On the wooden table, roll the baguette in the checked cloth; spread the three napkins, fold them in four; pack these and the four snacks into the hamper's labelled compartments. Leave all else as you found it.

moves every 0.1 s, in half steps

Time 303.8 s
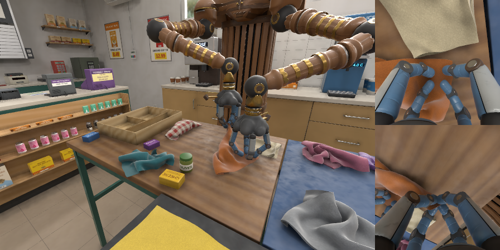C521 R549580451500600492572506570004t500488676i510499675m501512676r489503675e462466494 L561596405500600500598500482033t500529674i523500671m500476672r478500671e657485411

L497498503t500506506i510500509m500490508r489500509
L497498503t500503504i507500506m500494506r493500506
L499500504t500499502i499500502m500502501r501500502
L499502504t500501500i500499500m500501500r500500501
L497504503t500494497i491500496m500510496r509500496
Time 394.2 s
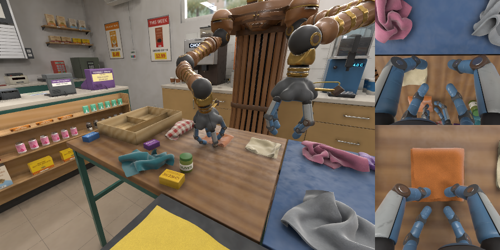C521 R527593437519594530522525406051t500465679i535500678m500535679r465500679e495506517 L587561388500600500520500402070t500545678i545500679m500455679r455500678e680454420

R487500484480500511500t500497500i502500500m500502500r498500500
R485500483483500510500t500494500i506500500m500506500r494500500
R486500481486500507500t500498500i503500500m500503500r497500500
R484498481490500504500t500495500i506500500m500506500r494500500
R484496481492500503500t500498500i503500500m500503500r497500500
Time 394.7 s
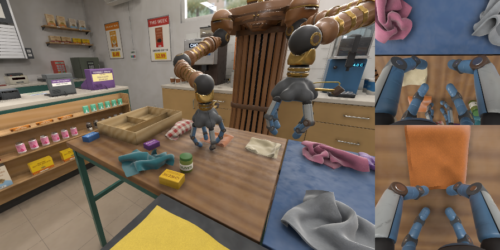C521 R523594430511598516521514403063t500459679i541500678m500541679r459500679e492505520 L587561388500600500520500402070t500545678i545500679m500455679r455500678e680454420

R484490485489502506500t500496500i504500500m500503500r496500500
R481482488485500511500t500498500m500502500r498500500
R474464494482500512500e472480517
R470450499480500511500e462474526
R467442502480500511500e460474529
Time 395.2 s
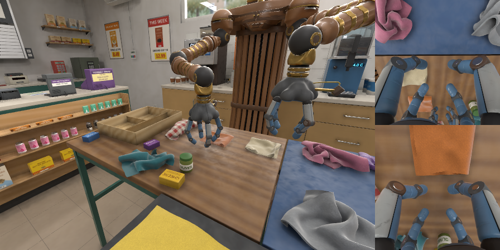C521 R516587426501600502520502402070t500455679i545500679m500545679r455500679e484500524 L587561388500600500520500402070t500545678i545500679m500455679r455500678e680454420

R470442505485500511500e466474525
R478456506489500506500e476480516
R485474505494500504500
R494488504
hold
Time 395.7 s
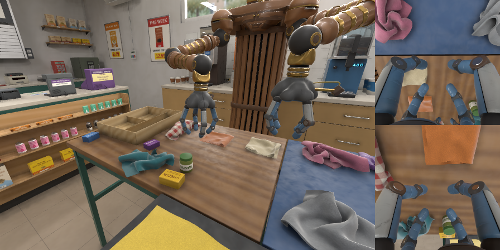C521 R511577427495600493520494402070t500455679i545500679m500545679r455500679e478495530 L587561388500600500520500402070t500545678i545500679m500455679r455500678e680454420

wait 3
R499498504
hold
R499498504
hold
hold
R494496504498500499500r501500500 L496498511
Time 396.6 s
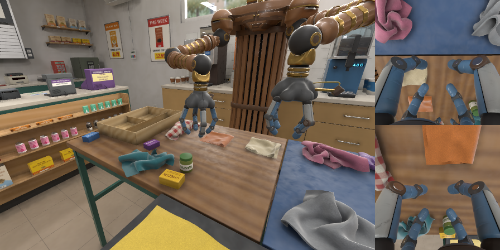C521 R510577427495600493520494402070t500455679i545500679m500545679r455500679e478495530 L587561388500600500520500402070t500545678i545500679m500455679r455500678e680454420

R490492504497500501500t500502500i498500500m500498500r502500500 L490498520i501500500
R480490503495500502500t500503499i497500499m500496499r504500499 L480498535
R470488501492498503500t500507498i491500497m500490497r510500497 L472500549i501500500m500499500r499500500e474500496
R461488501491498505500t500503500i497500500m500496500r503500500 L465504561e467498495
R454488501491498505500t500503501i498500501m500498501r503500501 L459506565t500501500i501500500m500499500
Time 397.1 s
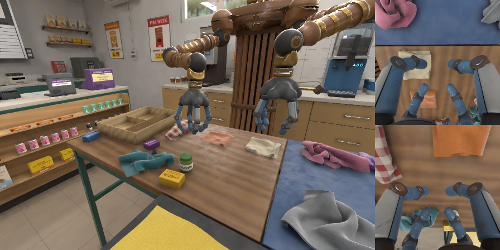C521 R502574427492599487521489403058t500461678i540500677m500538678r462500678e474495534 L580562400500600500520500402071t500545678i546500679m500454679r454500679e676453420

R453490498490498504500t500502501i499500502m500499502 L457506565
R452492496490498504500t500504501i497500501m500497501r504500501 L457508565t500502500i501500500m500499500r499500500e461508495
R454496497489498506500t500504500i496500500m500496500 L457510565i501500500e457508495
R452496496489498506500t500505500i495500500m500495500r505500500 L458512563i501500500m500499500r499500500e452512496
R451496493491498505500i495500500m500496500 L456514562i501500500m500499500r499500500e449514497
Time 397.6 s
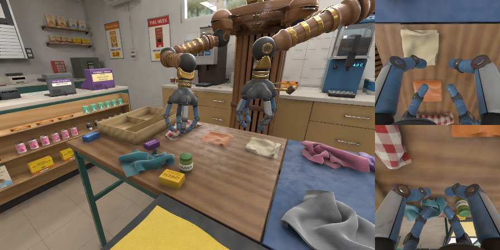C521 R489573425487597478524481405048t500467679i535500679m500534679r466500679e470494540 L568565417500600500520500402074t500547678i547500679m500453679r453500679e666454419

R450498491489498506500t500505500i495500500m500495500r505500500 L453514563t500501500i501500500m500499500r499500500
R450504491486498507500t500503500i495500500 L452516565i501500500m500499500
R451510489486498507500t500503499i496500498m500495498r506500498e494506515 L450520566i501500500m500499500r499500500
R450516486486498509500t500502500i498500500m500498500r503500500 L448522565i501500500m500499500r499500500
R450522486486498509500t500504500i496500500m500495500r504500500 L448526565t500501500i501500500m500499500r498500500e433522505
